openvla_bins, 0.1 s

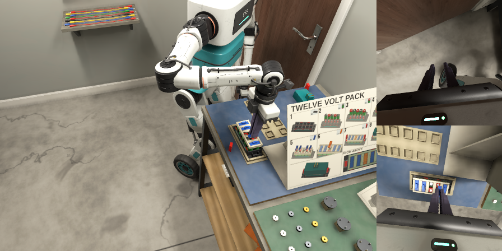R 238 26 924, -1 68 74, 27 71 -65, 5. L 385 -156 1896, 0 67 74, 4 74 -67, 30. Base. Camera 1672, 0 -67 -74

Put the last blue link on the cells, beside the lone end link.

128 129 131 128 128 128 0 128 128 128 128 128 128 59 128 128 128
